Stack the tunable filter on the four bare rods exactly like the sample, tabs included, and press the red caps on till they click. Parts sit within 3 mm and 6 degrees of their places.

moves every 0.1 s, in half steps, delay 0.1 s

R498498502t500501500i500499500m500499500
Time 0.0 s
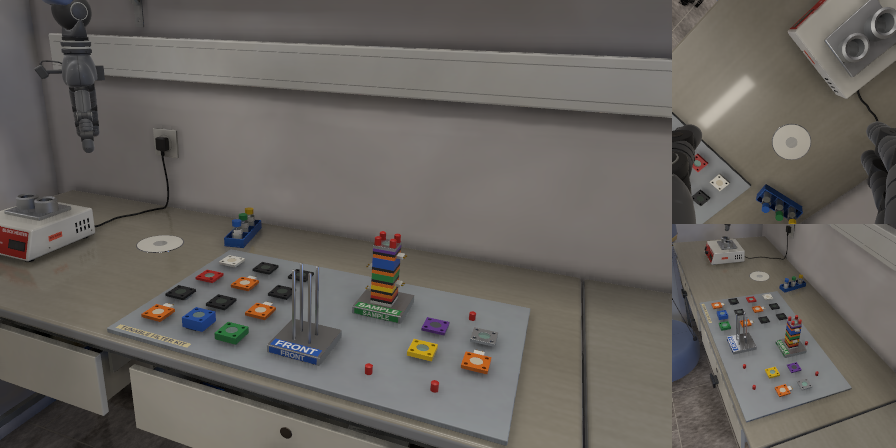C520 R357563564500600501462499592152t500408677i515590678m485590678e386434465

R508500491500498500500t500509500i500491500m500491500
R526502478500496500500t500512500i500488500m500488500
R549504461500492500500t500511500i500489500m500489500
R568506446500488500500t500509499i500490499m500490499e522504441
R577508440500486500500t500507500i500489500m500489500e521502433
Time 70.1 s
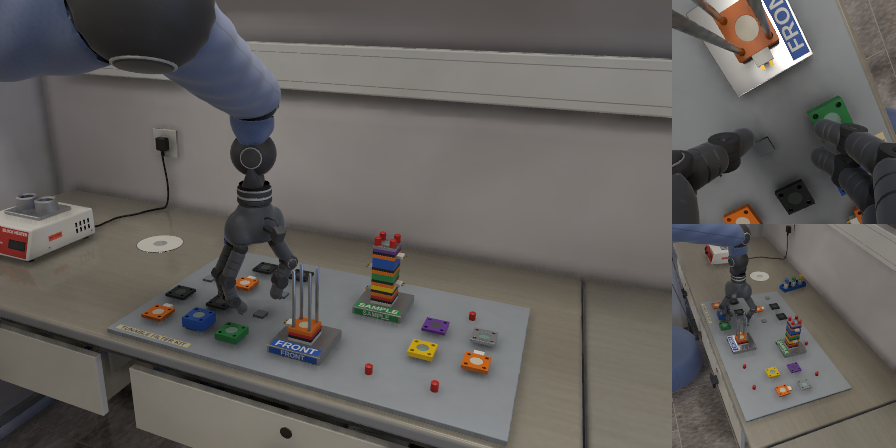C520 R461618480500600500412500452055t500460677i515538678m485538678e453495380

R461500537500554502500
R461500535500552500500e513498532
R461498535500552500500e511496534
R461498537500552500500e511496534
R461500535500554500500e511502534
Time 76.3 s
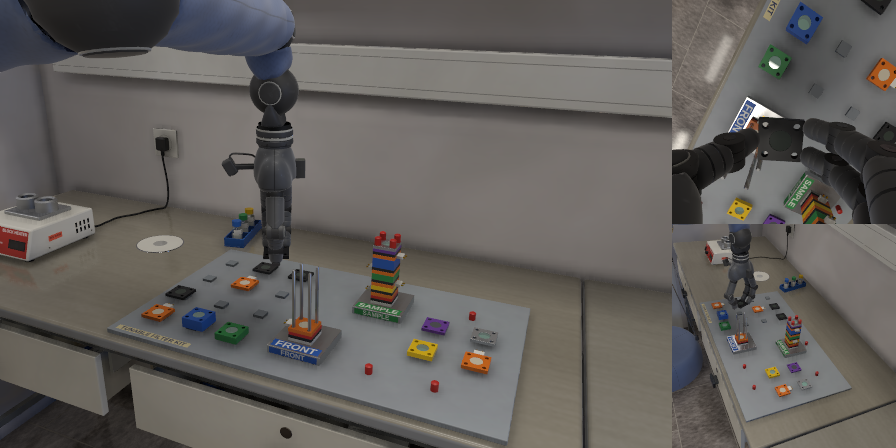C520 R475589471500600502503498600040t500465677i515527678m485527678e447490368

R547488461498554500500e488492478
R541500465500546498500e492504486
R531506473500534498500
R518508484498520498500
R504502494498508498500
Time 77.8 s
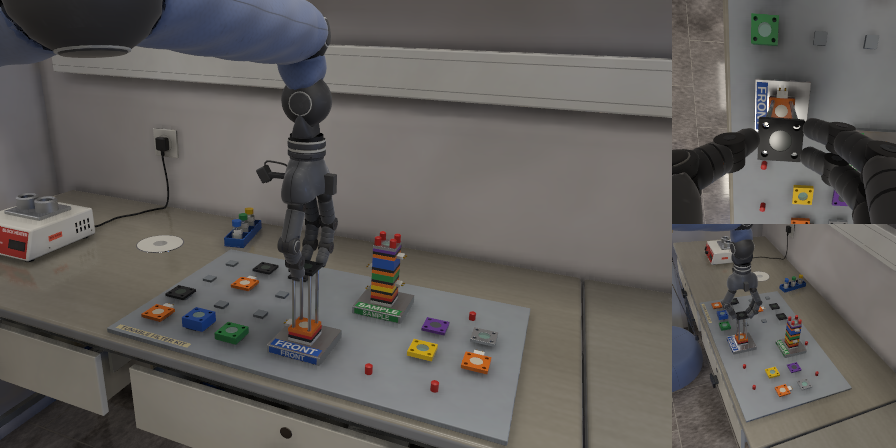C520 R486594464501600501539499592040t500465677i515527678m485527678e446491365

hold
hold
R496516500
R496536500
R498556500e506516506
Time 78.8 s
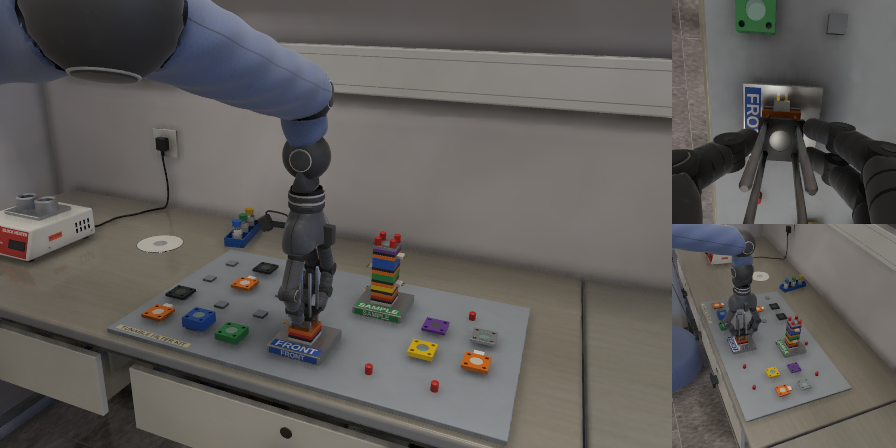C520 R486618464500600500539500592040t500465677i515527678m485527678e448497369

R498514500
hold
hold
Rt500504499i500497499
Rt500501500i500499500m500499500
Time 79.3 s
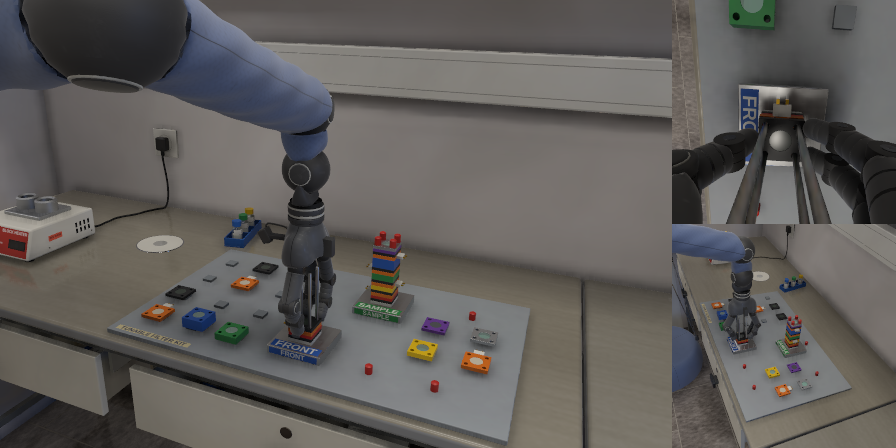C520 R486620463501600501539499592040t500465677i515528678m485527678e448498369

Rt500499500i500501500m500501500
Rt500498500i500502500m500502500
Rt500497500i500504500m500504500
Rt500496500i500505500m500505500
Rt500495500i500509500m500509500
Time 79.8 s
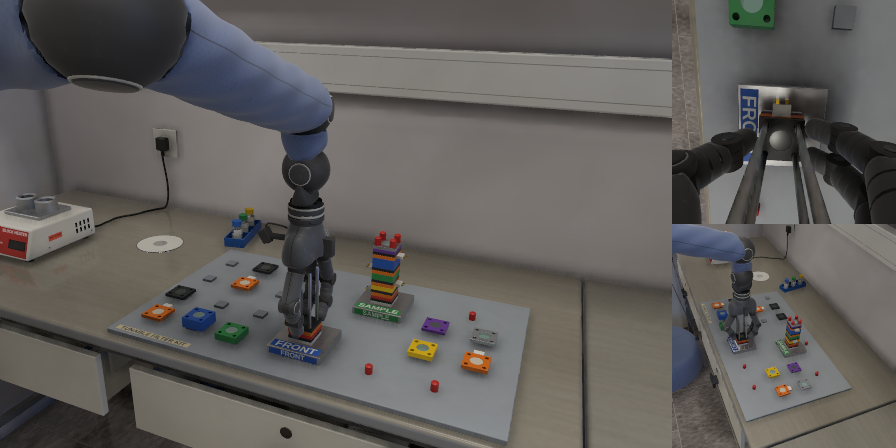C520 R486620464501600501539499592047t500462677i515531678m485531678e448498369

Rt500499500i500507500m500507500
hold
hold
R498494500
R508480496
R524468489
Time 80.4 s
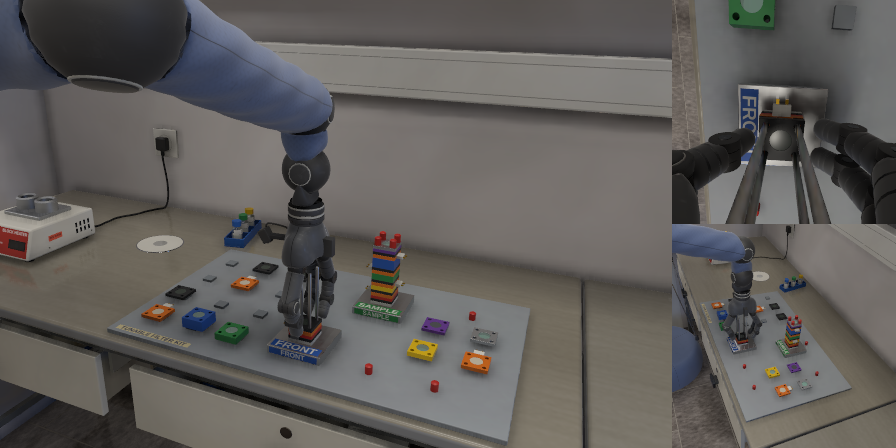C520 R486620463501600501539499592055t500460677i515538678m485538678e448498368

R553472477e498490498
R579484468e502490506
R593496470e510496522
R600502478e517498534
R602506488e523494549
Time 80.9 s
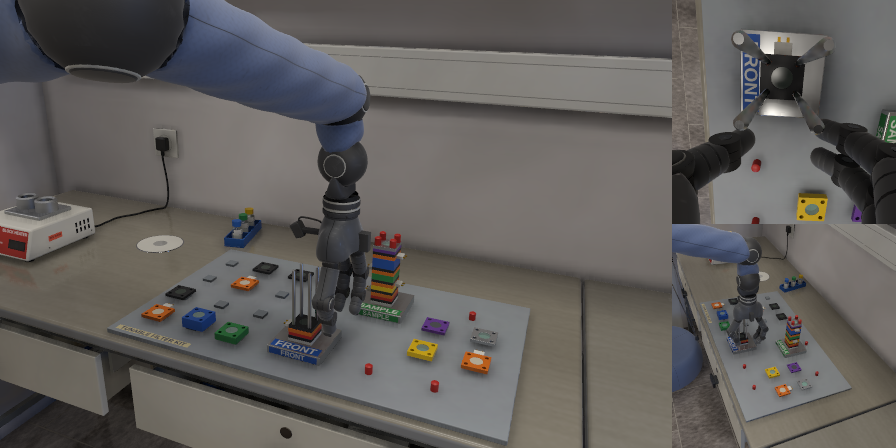C520 R506616457500600501539499592055t500460677i515538678m485538678e450496372

R600508496500502498500e527496561
R596510500e530496571
R592508502e530506573
R574506502e525518561
R548504501498502498500e517524542
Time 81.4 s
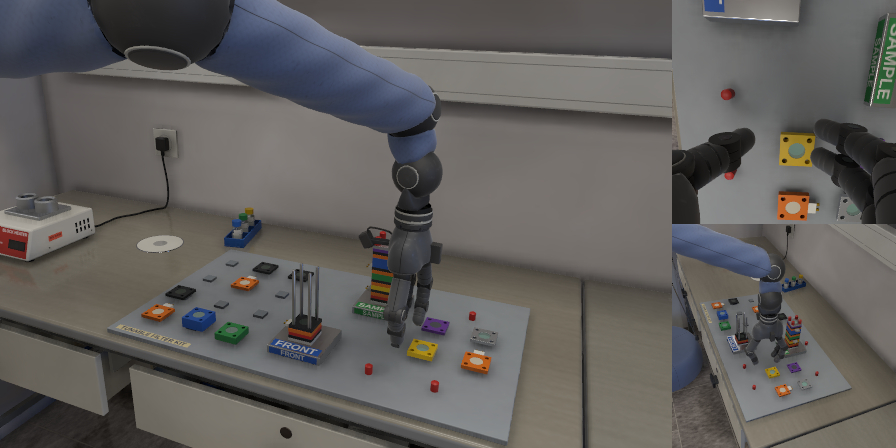C520 R533619456499600501540499592055t500460677i515538678m485538678e456495388

R522500499e511522524
hold
hold
R496496500500500498500
R498498502t500501500i500499500m500499500
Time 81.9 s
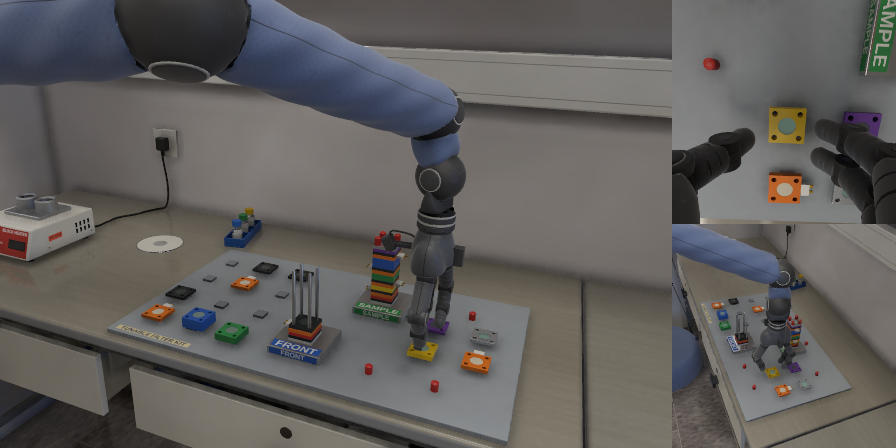C520 R537620456500600500541500591055t500460677i515538678m485538678e457497390

R496512504t500502500
R494526506
R494534504i500499500m500499500
R494532502e504536504
R496522502
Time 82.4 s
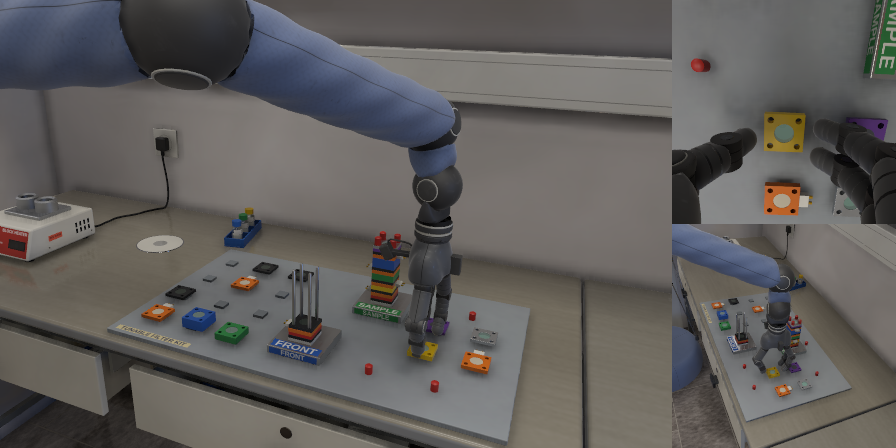C520 R537626457500600500541500591053t500462677i515537678m485537678e458502391

R496514500
R496504500
hold
R498496500
hold
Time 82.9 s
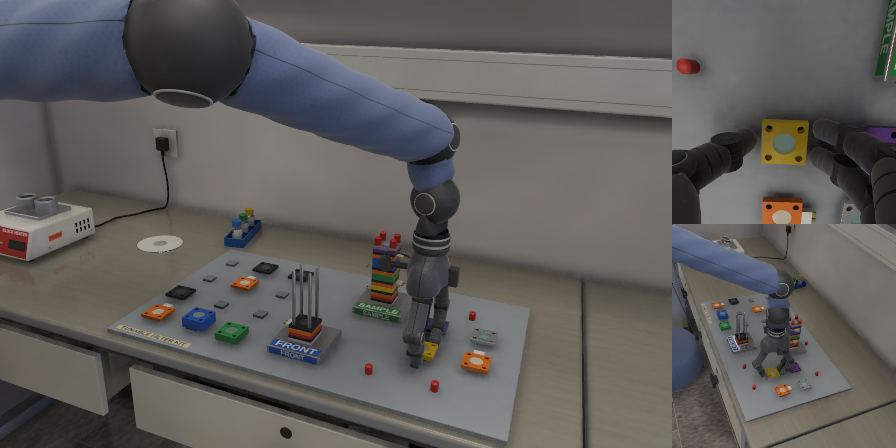C520 R537629457500600500541500591052t500462677i515537678m485537678e458504391

Rt500505500i500495500m500496500
Rt500506500m500495500
Ri500494500m500495500
Rt500506500i500494500m500495500
Rt500506500i500494500m500495500
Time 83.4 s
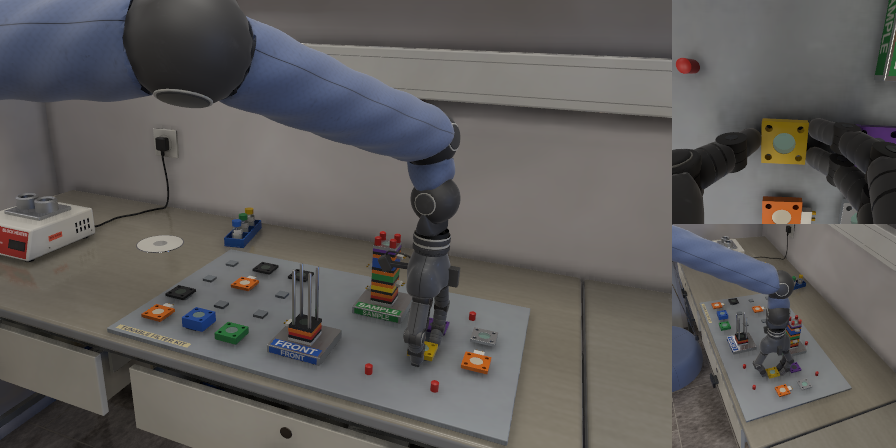C520 R537629457500600500541500591042t500467677i515531678m485532678e458504391

Rt500502500i500499500m500499500
Rt500505498i500498499m500498499
Rt500508497i500495498m500496498
R496494500t500510497i500493498m500494498
R494472500
R490444500t500508498m500493499
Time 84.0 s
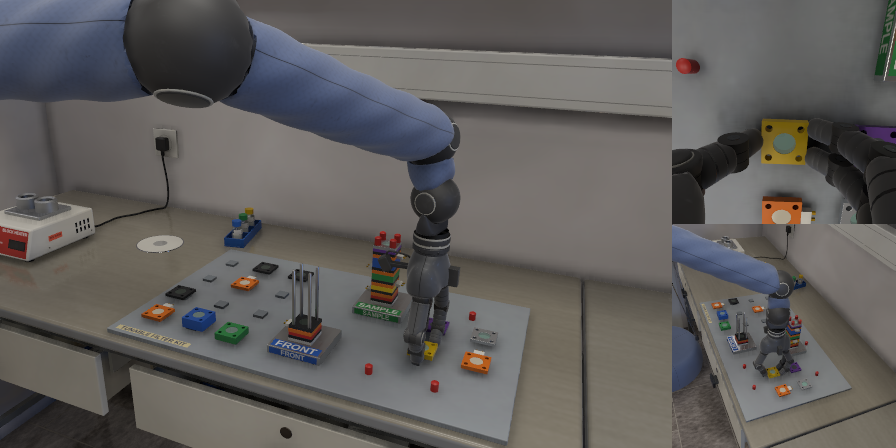C520 R537628457500600500541500591040t500469677i515531678m485531678e458503390

R472420503
R454406505
R434408510e483472462
R420420510e481474460
R412424514
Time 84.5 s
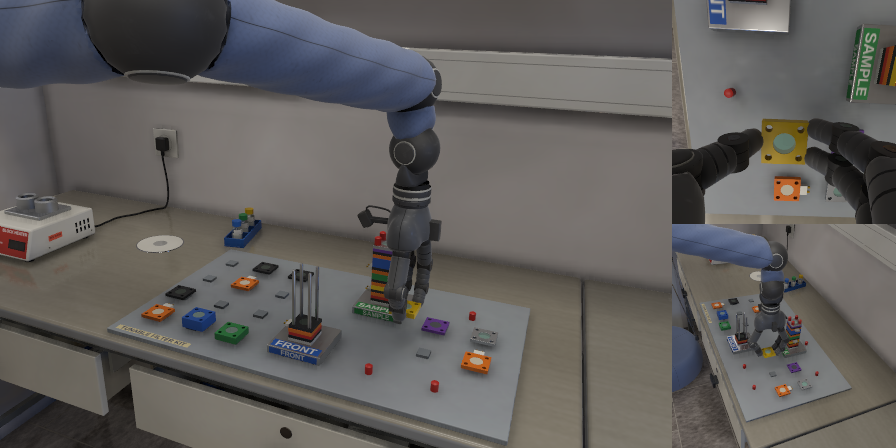C520 R526608458501600501541499591040t500469677i515531678m485531678e454497381

R412430512
R418436512
R424444510500500502500e485486474
R422454510e486472480
R410466512e486472482
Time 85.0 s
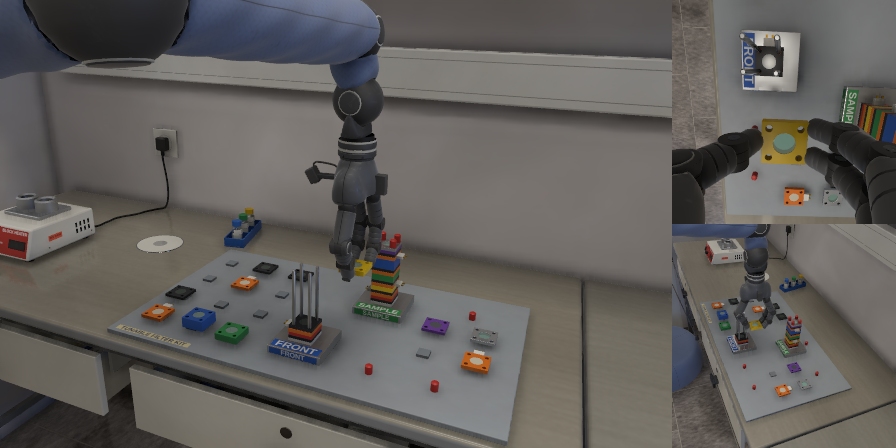C520 R502590461502600501541498591040t500469677i515531678m485531678e447491368

R408480512e488482484
R424498510e492496486
R450508505
R476506503
hold
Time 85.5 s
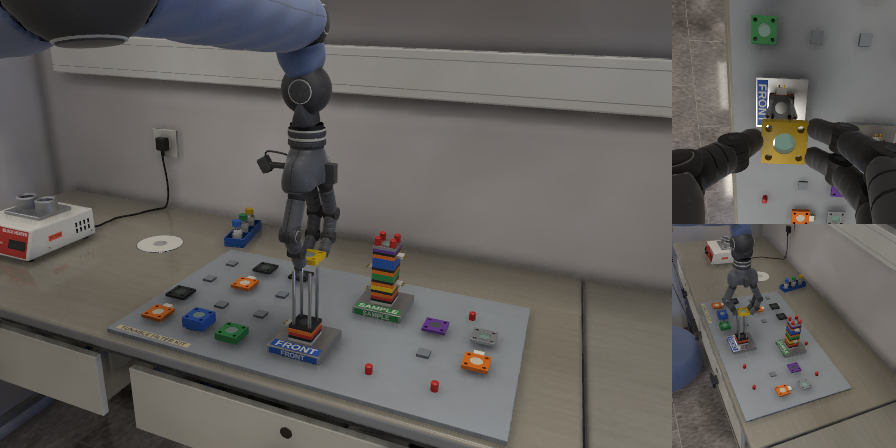C520 R486590463501600501541499591040t500469677i515531678m485531678e445490365

hold
R494506498
R492514496
R494514496
R496508498
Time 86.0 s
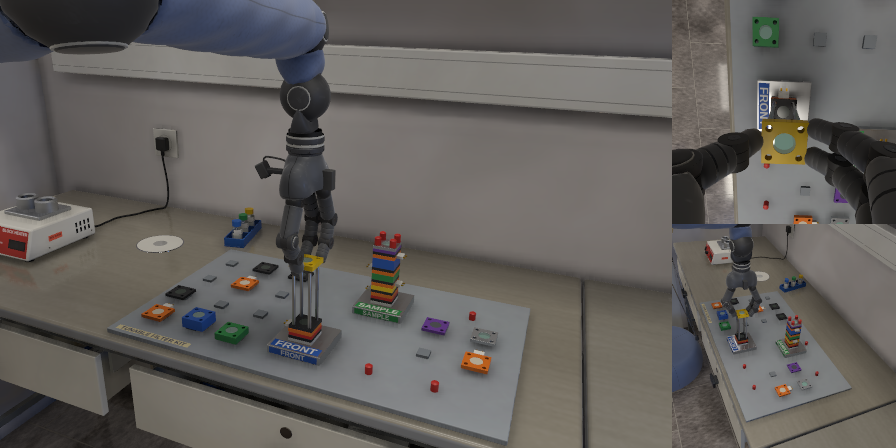C520 R485593463501600501541499591040t500469677i515531678m485531678e445491364

R496508500
R496508502
hold
hold
hold
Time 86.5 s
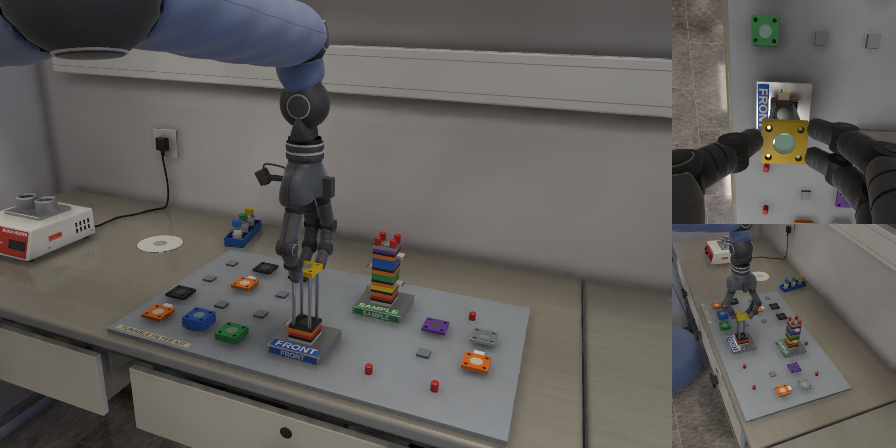C520 R485595463500600501541499591040t500469677i515531678m485531678e445491364

R496514500
R496534500
R498554500
R498566500e506514508
R496570500e508516512
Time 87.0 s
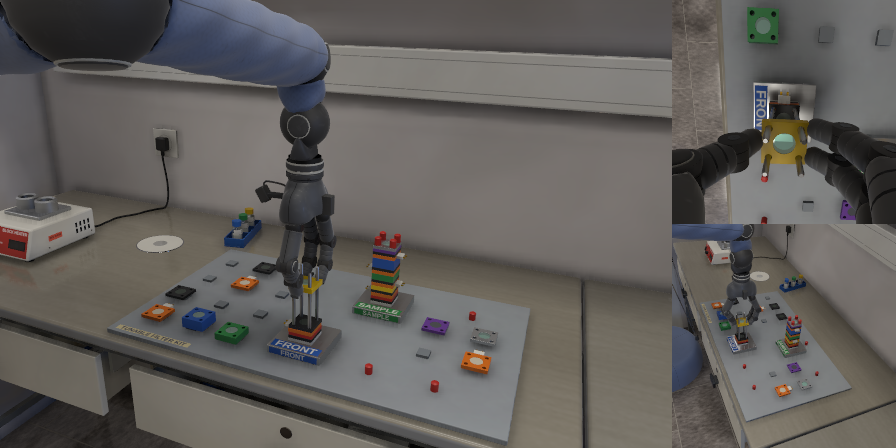C520 R485606463500600500541500591040t500469677i515531678m485531678e447494366

R496566500e508520510
R496552500e506516508
R496534498
R498512500
hold
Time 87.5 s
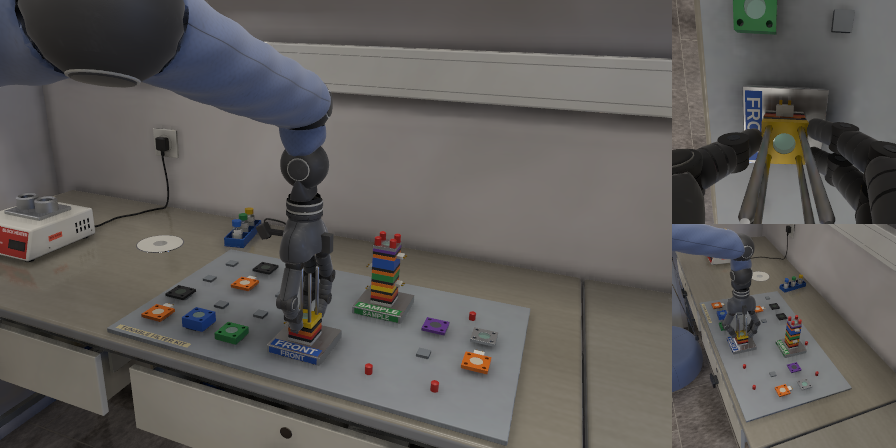C520 R485619463500600500541500591040t500469677i515531678m485531678e448497368

R496496500
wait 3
Rt500504499i500496499m500497499
Rt500501500i500499500m500499500
Rt500498500i500502500m500502500
Rt500497500i500503500m500503500
Rt500496500i500504500m500504500
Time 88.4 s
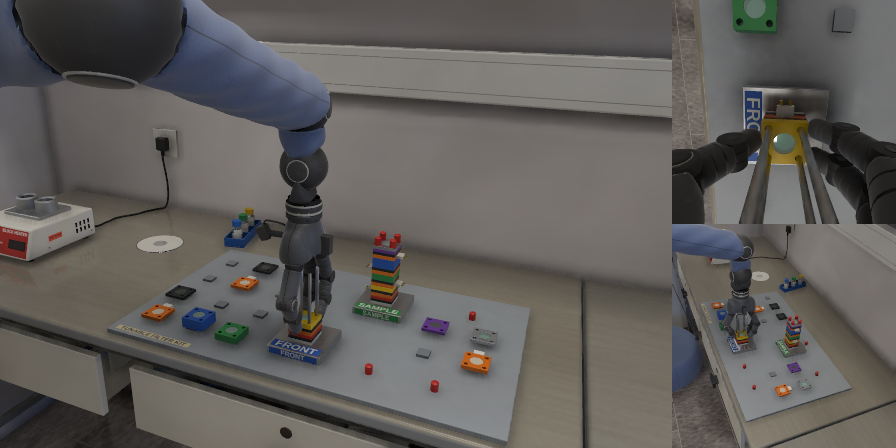C520 R485619463501600501541499591043t500467677i515532678m485533678e448497368

Rt500494500i500506500m500506500
Rm500504500
hold
hold
hold
R492486502
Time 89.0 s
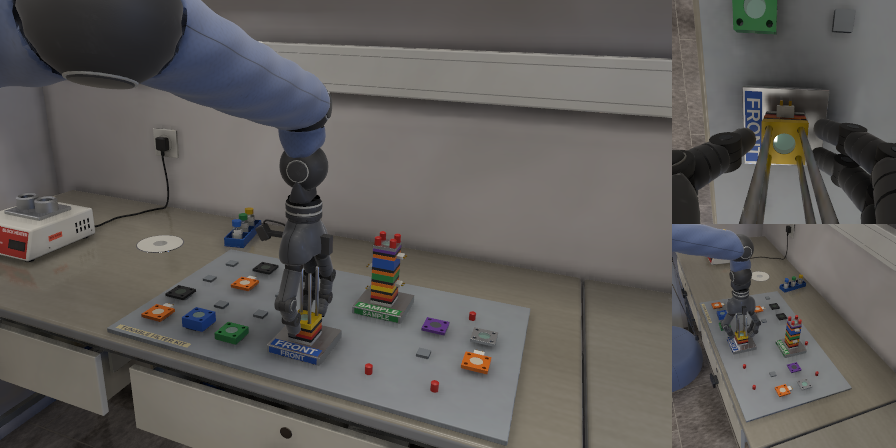C520 R485619463501600501541499591054t500461677i515538678m485538678e448497368

R484470506
R464468521500496500500
R437482539500486500500e508488520
R429494556500472500500e517486540
R443500563500458500500e521482550
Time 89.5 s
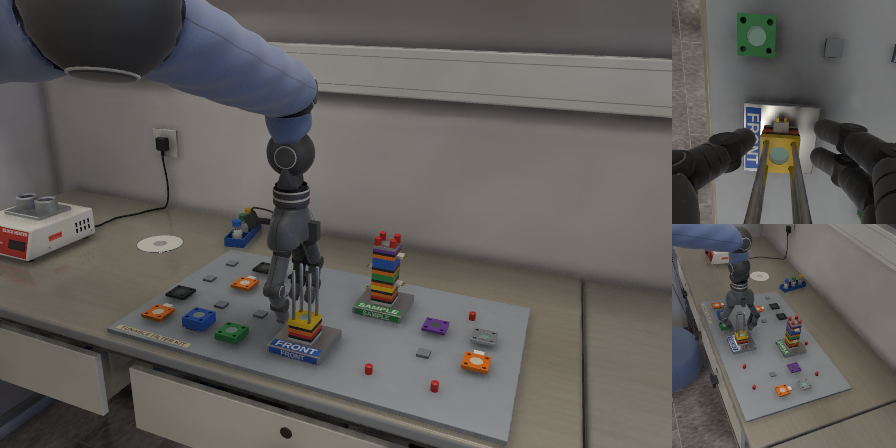C520 R476614469501600501534499594055t500461677i515538678m485538678e449494371

R459504563500450500500
R467504561500446502500
R471504561500446502500
R473502559500448500500e519484558
R471502559502448500500
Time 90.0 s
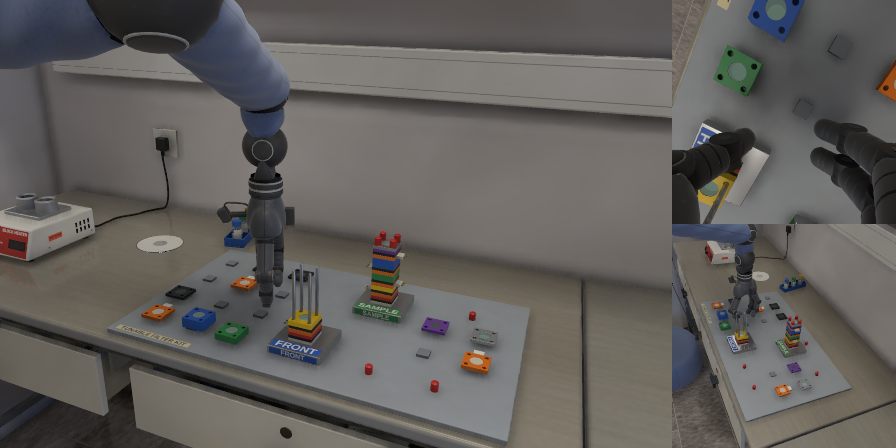C520 R466616486500600500487500599055t500461677i515538678m485538678e455489388

R471502559502446500500e517508552
R471504559500446500500e519520552
R473504561500448500500e517510556
R471504561502448500500e513498558
R471502559502448500500e509490560
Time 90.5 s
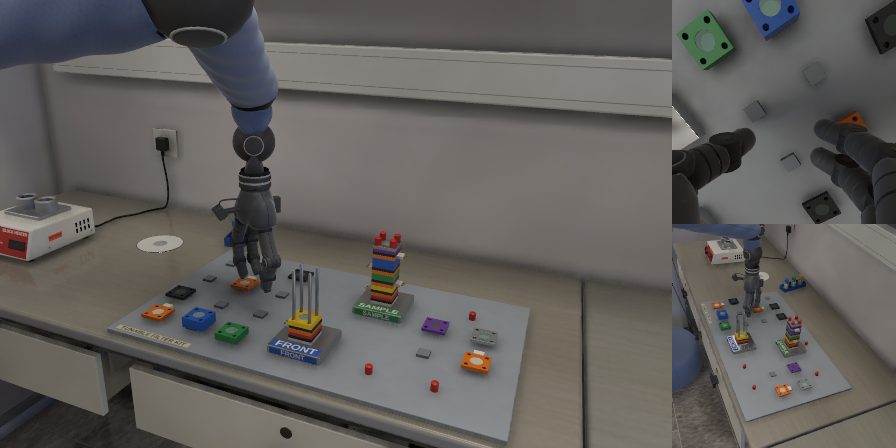C520 R459618502500600500440500580055t500461677i515538678m485538678e460489405

R471502559500448500500
R473504557500450500500
R477504549502456500500
R481502536502466500500
R489498522500480500500
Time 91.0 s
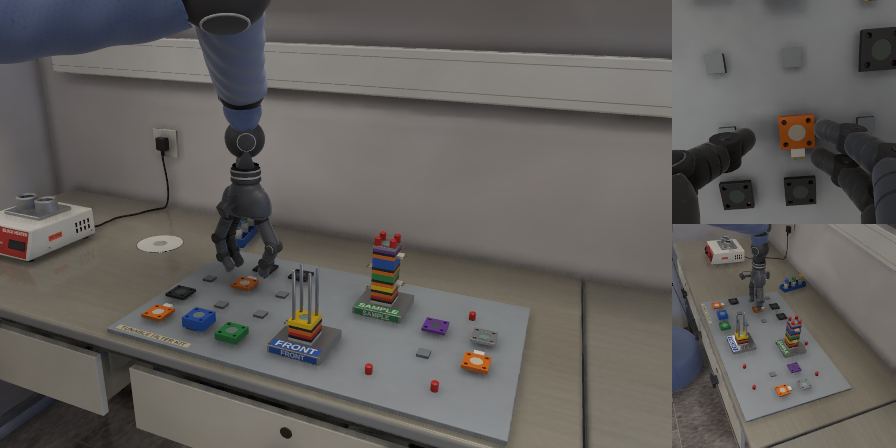C520 R453619517500600501411499546055t500461677i515538678m485538678e462487420

hold
hold
hold
R494514498t500501500i500498500m500499500
R492530498e504518504
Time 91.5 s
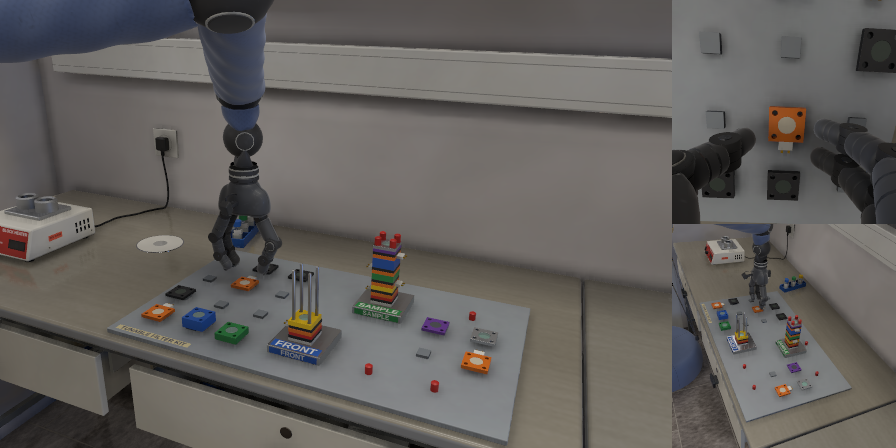C520 R452620519499600500409499541055t500461677i515538678m485538678e462488422

R492538498
R494534498e506534498
R496526498e506540492
R496516498502500500500e504534490
R498506500e502520494
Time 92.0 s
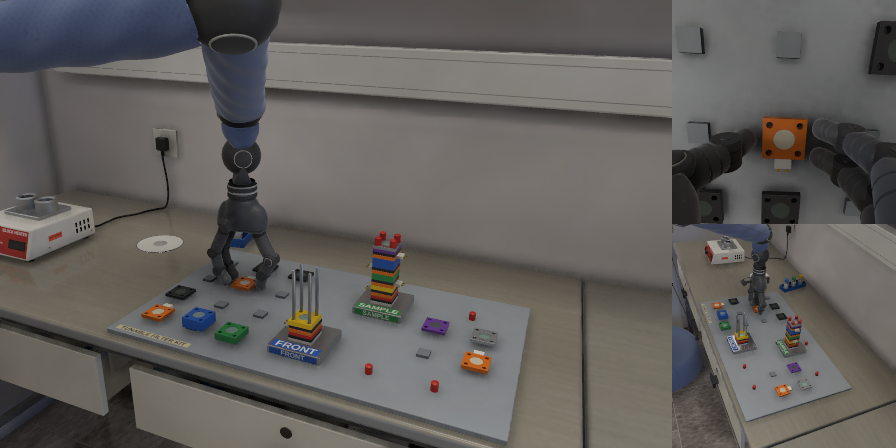C520 R451629518499600500409499541053t500462677i515536678m485537678e463495422

Re502512494
hold
hold
Rt500505500i500495500m500495500
Ri500494500
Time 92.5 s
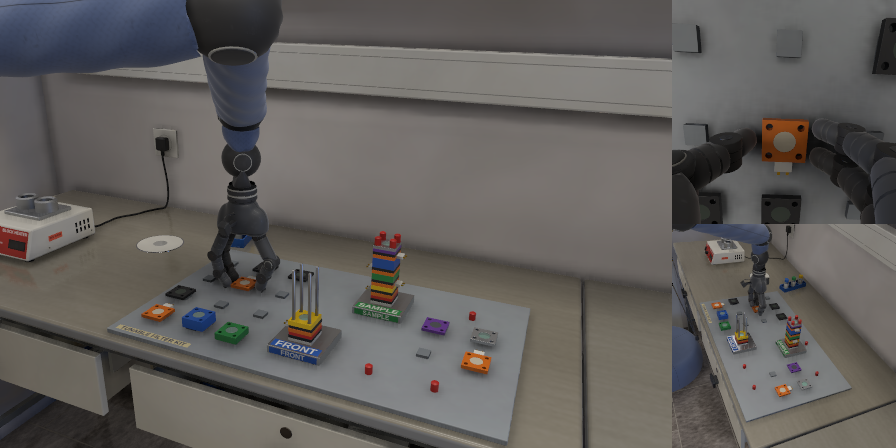C520 R451629518500600501409499541052t500462677i515536678m485537678e463496422

Rm500494500
R496500500t500506500i500494500m500494500
Ri500494500m500494500
Rt500506500i500494500m500494500
Rt500502500i500498500m500499500
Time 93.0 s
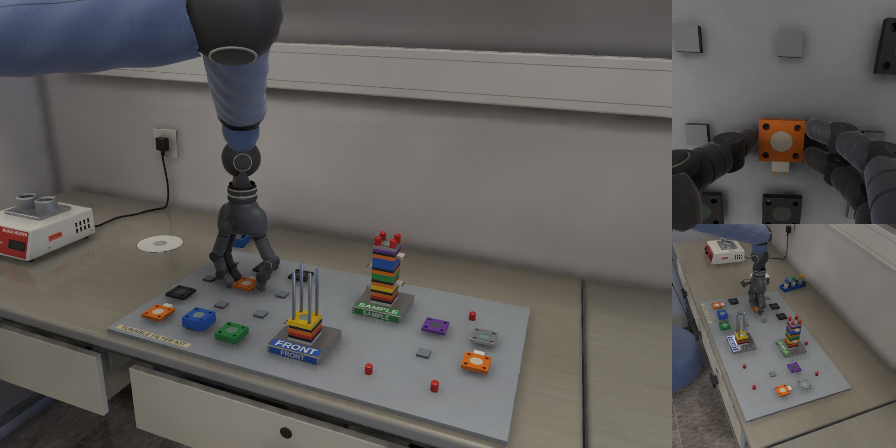C520 R451629518500600501409500541042t500464677i515528679m485529678e463496422

Rt500505498i500498499m500498499
R496498500t500508498i500497499m500497499
R498478496500502502500
R504452488500508502500i500496499m500496499
R517434470500526500500
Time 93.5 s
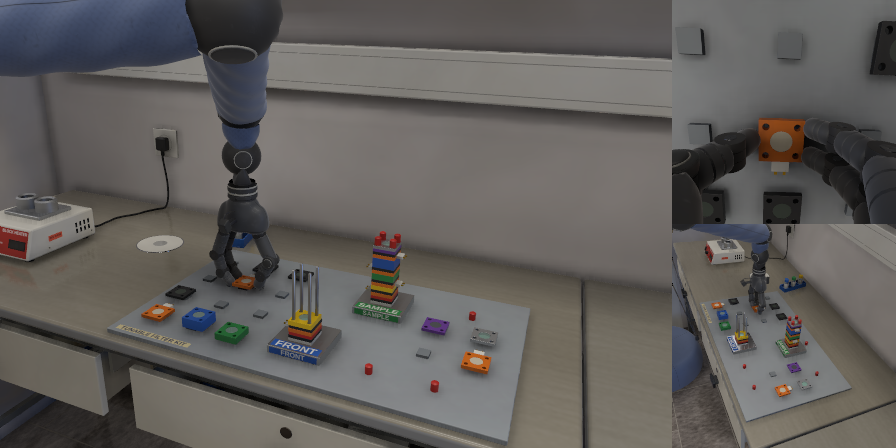C520 R452625517499600501410499543040t500466677i515528679m485529678e463494419

R529428449500542500500
R537434437500550500500e484486416
R538440433500556500500e480486418
R538442433498556500500
R541440433498556500500
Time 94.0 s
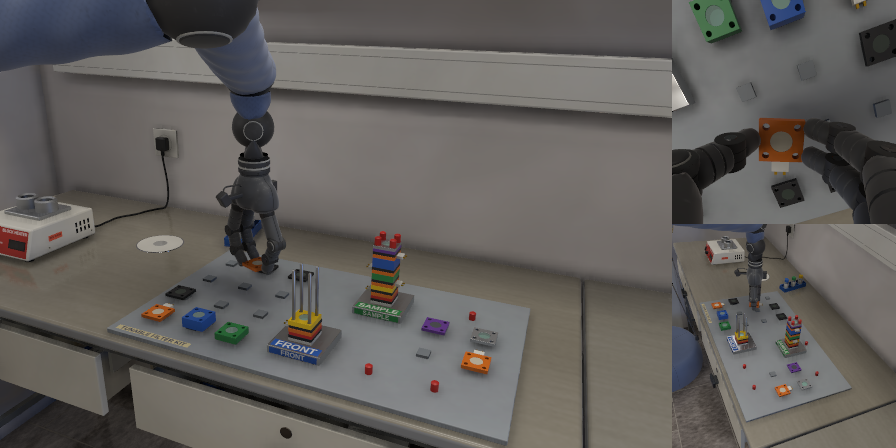C520 R461610503500600502435498576040t500466677i515528679m485529678e459490401

R541442433498554500500
R539444433498556500500e476496431
R539442433498556500500
R541444433498556500500
R541452433498556500500
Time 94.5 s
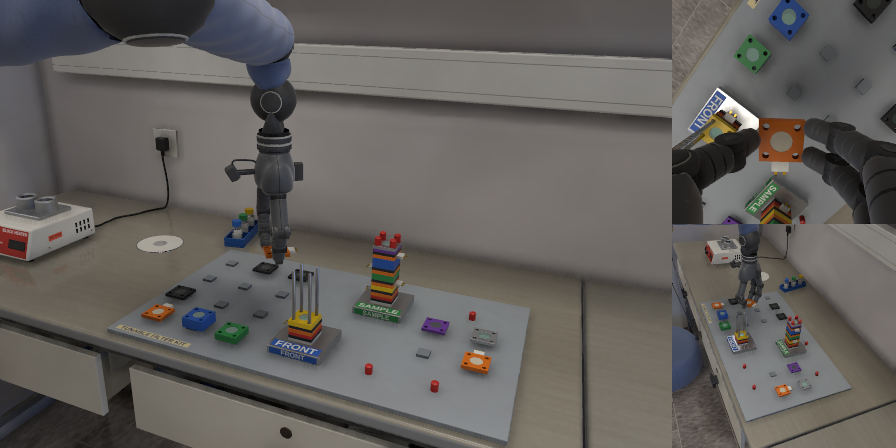C520 R473593482500600502488498599040t500466677i515528679m485529678e451490377

R541462433498554500500e477500451
R541476433498554498500e475490453
R537488439498552498500e479494462
R527502451498540500500e485506470
R517508466498528500500e492510480
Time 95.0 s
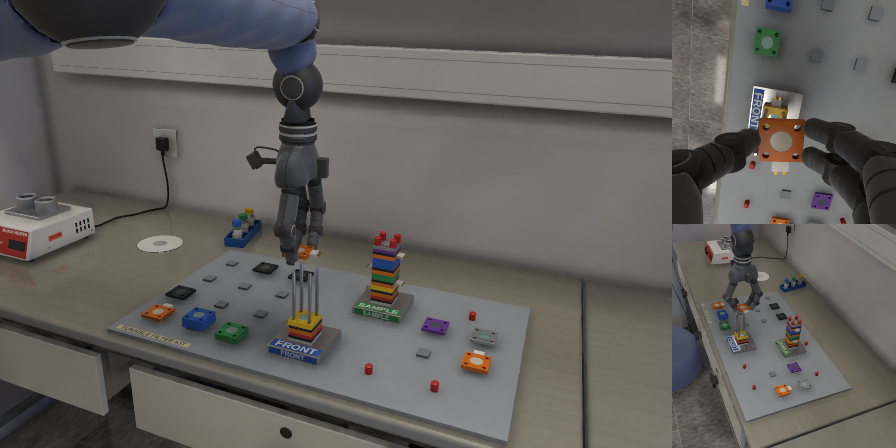C520 R484589465500600502535498594040t500466677i515528679m485529678e445490365

R508506482498514498500
hold
hold
hold
hold
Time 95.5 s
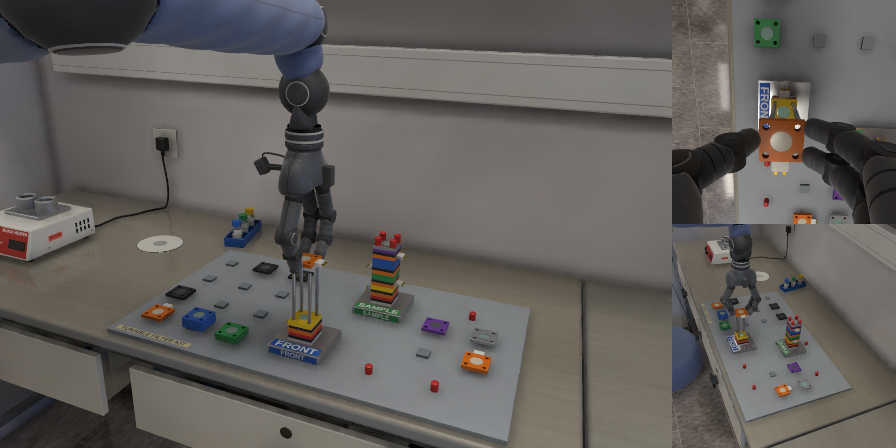C520 R485590463501600501540499591040t500466677i515528679m485529678e445491364

hold
R500504502500502500500
R502510504
R500512504
R498510502
R496508500
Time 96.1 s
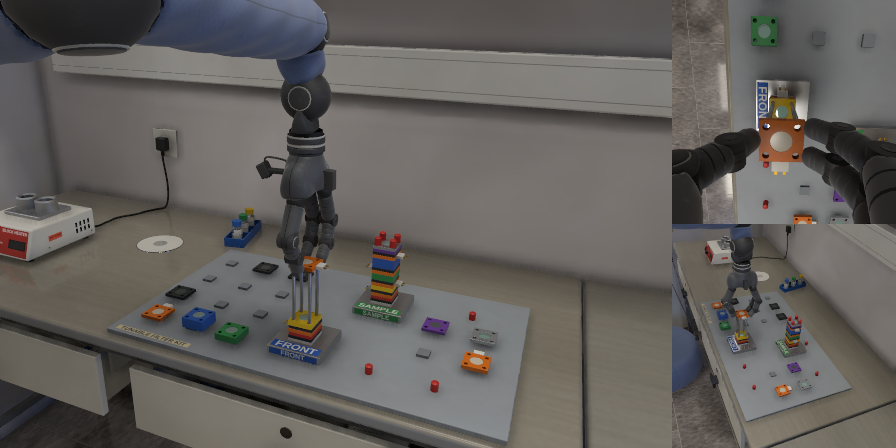C520 R486593463501600500541499591040t500466677i515528679m485529678e445491365

R496506500
hold
R498498500
hold
hold
R496512500
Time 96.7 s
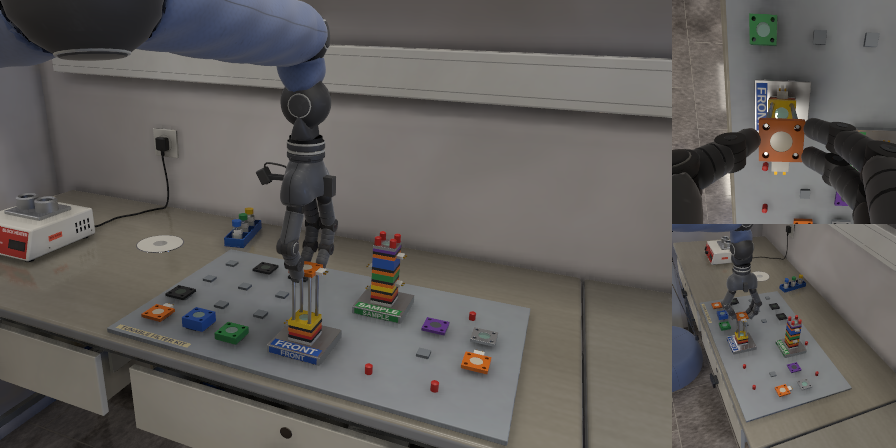C520 R486594463501600501541499591040t500466677i515528679m485529678e446492365

R496530500
R498550500
R498560500e506514508
R496564500e506514508
R496560502e506518506
